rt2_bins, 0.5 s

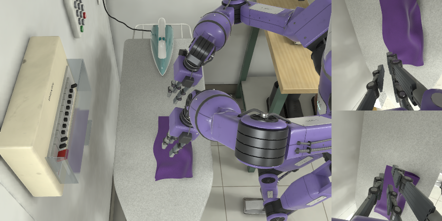R 538 -166 1029, 37 0 -93, -93 0 -37, 14. L 558 63 1030, 37 0 -93, -93 0 -37, 14. Camera 568 683 2072, 0 -59 -81, -100 1 -1

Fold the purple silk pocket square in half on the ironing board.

0 113 117 143 128 123 126 147 110 147 143 128 123 128 147
